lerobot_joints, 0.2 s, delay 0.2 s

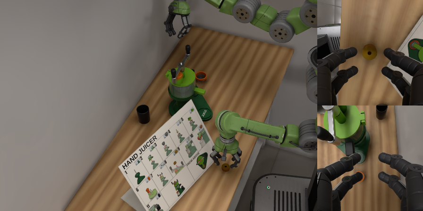R joints 20 43 49 20 147 149 129, 647 -286 322, 8 43 -90, 95 -30 -6, 27, tips 19 -22 147, 18 22 146, -18 22 146, -18 -22 146. L joints 0 -38 58 83 133 130 -52, 378 195 62, 0 0 -100, 100 -9 0, 42, tips 18 29 147, 18 -29 147, -18 -29 147, -18 29 147. Torso joints 828. Base. Camera 337 1259 1572, 18 -65 -74, -98 -19 -8
{"right_j1.pos": 19.9, "right_j2.pos": 42.9, "right_j3.pos": 48.8, "right_j4.pos": 19.7, "right_j5.pos": 147.3, "right_j6.pos": 148.9, "right_j7.pos": 128.6, "right_grip.pos": 22, "right_thumb_x.pos": 18.6, "right_thumb_y.pos": -21.9, "right_thumb_z.pos": 146.5, "right_index_x.pos": 18.4, "right_index_y.pos": 21.6, "right_index_z.pos": 146.4, "right_middle_x.pos": -18.4, "right_middle_y.pos": 21.7, "right_middle_z.pos": 146.5, "right_ring_x.pos": -18.4, "right_ring_y.pos": -21.6, "right_ring_z.pos": 146.4, "left_j1.pos": -0.2, "left_j2.pos": -37.7, "left_j3.pos": 58.2, "left_j4.pos": 83.3, "left_j5.pos": 132.9, "left_j6.pos": 130.4, "left_j7.pos": -52.3, "left_grip.pos": 33, "left_thumb_x.pos": 18.4, "left_thumb_y.pos": 29.2, "left_thumb_z.pos": 146.6, "left_index_x.pos": 18.4, "left_index_y.pos": -28.9, "left_index_z.pos": 146.6, "left_middle_x.pos": -18.4, "left_middle_y.pos": -28.9, "left_middle_z.pos": 146.6, "left_ring_x.pos": -18.4, "left_ring_y.pos": 29.0, "left_ring_z.pos": 146.6, "t1.pos": 828.3, "forward.pos": 0.0, "left.pos": 0.0, "turn_left.pos": 0.0}

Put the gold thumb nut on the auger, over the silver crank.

{"right_j1.pos": 19.9, "right_j2.pos": 42.9, "right_j3.pos": 48.8, "right_j4.pos": 19.7, "right_j5.pos": 147.4, "right_j6.pos": 148.9, "right_j7.pos": 128.6, "right_grip.pos": 22, "right_thumb_x.pos": 18.7, "right_thumb_y.pos": -21.2, "right_thumb_z.pos": 146.5, "right_index_x.pos": 18.4, "right_index_y.pos": 21.7, "right_index_z.pos": 146.3, "right_middle_x.pos": -18.4, "right_middle_y.pos": 22.4, "right_middle_z.pos": 146.4, "right_ring_x.pos": -18.4, "right_ring_y.pos": -22.1, "right_ring_z.pos": 146.4, "left_j1.pos": -0.2, "left_j2.pos": -35.7, "left_j3.pos": 53.3, "left_j4.pos": 82.8, "left_j5.pos": 136.4, "left_j6.pos": 124.8, "left_j7.pos": -48.8, "left_grip.pos": 26, "left_thumb_x.pos": 18.4, "left_thumb_y.pos": 23.9, "left_thumb_z.pos": 146.6, "left_index_x.pos": 18.4, "left_index_y.pos": -23.7, "left_index_z.pos": 146.6, "left_middle_x.pos": -18.4, "left_middle_y.pos": -23.7, "left_middle_z.pos": 146.6, "left_ring_x.pos": -18.4, "left_ring_y.pos": 23.8, "left_ring_z.pos": 146.6, "t1.pos": 828.3, "forward.pos": 0.0, "left.pos": 0.0, "turn_left.pos": 0.0}
